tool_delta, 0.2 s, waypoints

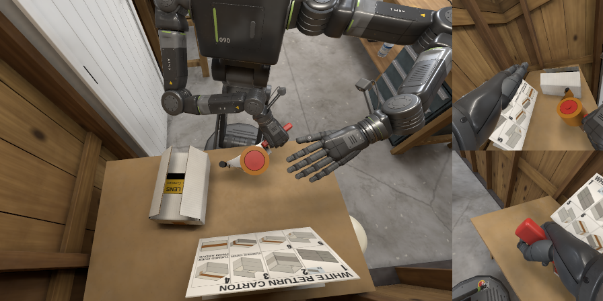R 181 762 428, 19 97 14, 57 1 -82, 0, tips 39 61 105, 20 35 75, 5 33 76, -8 27 74, -17 27 83. L 197 533 258, -49 87 7, 75 37 55, 30, tips 56 -104 75, 27 -143 97, 4 -153 102, -18 -145 97, -40 -123 85. Base. Camera 874, -4 89 45, 100 4 0

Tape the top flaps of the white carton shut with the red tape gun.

R492506484493493501500t497515491i500499497m500501497r500500496l503499497 L500500500500500500499t500500500i500500500m500501500r500500500l500500500 B500500500
